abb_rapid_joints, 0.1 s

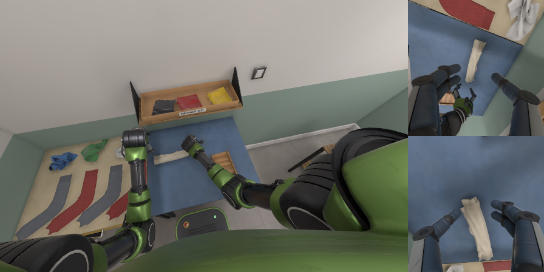R joints -25 12 70 -29 -47 -135, 563 -39 870, 4 0 -100, -99 12 -4, 55, tips 0 -36 145, 12 35 147, -12 35 147. L joints -8 1 119 -13 -75 -162, 535 187 1090, 12 -1 -99, 97 21 11, 55, tips 0 37 145, 12 -35 147, -12 -35 147. Torso joints 798. Base. Camera 100 -15 1789, 51 -12 -85, -23 -97 0
T_ROB_R: MoveAbsJ [-25.2,11.7,69.6,-28.6,-47.3,-134.8], vmax, fine, tool0;
T_ROB_R: g_MoveTo 54.5;
T_ROB_R: Set_thumb [0.0,-36.4,145.5];
T_ROB_R: Set_index [11.5,35.3,147.1];
T_ROB_R: Set_middle [-11.5,35.2,146.8];
T_ROB_L: MoveAbsJ [-7.5,1.1,118.9,-13.3,-75.1,-161.7], vmax, fine, tool0;
T_ROB_L: g_MoveTo 55.4;
T_ROB_L: Set_thumb [0.0,37.0,145.3];
T_ROB_L: Set_index [11.5,-35.5,146.7];
T_ROB_L: Set_middle [-11.5,-35.5,146.6];
Set_torso [798.1];
Set_base [0.0,0.0,0.0];

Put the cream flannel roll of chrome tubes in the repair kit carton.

T_ROB_R: MoveAbsJ [-24.9,12.4,68.4,-27.7,-46.0,-136.7], vmax, fine, tool0;
T_ROB_R: g_MoveTo 54.8;
T_ROB_R: Set_thumb [0.0,-36.6,145.5];
T_ROB_R: Set_index [11.5,35.4,147.0];
T_ROB_R: Set_middle [-11.5,35.3,146.8];
T_ROB_L: MoveAbsJ [-5.3,-1.2,113.0,-11.2,-67.3,-163.6], vmax, fine, tool0;
T_ROB_L: Set_thumb [0.0,37.2,145.3];
T_ROB_L: Set_index [11.5,-35.6,146.6];
T_ROB_L: Set_middle [-11.5,-35.6,146.5];
Set_base [0.0,-0.1,0.0];
